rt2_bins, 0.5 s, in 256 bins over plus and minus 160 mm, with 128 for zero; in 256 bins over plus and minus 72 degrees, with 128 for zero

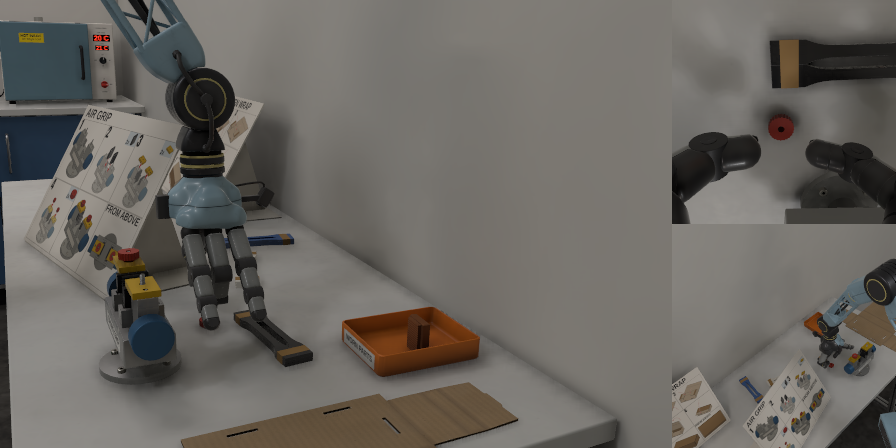R 615 311 46, 4 -5 -100, 60 -80 6, 34, tips 0 -30 158, 30 125 157, 0 27 160, -30 123 159. Base. Camera 955 -534 399, -18 95 -26, 98 19 2

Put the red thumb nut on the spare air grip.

0 127 128 104 128 128 128 198 128 128 128 128 128 128 128 128 128 128 128 128 128 128 128
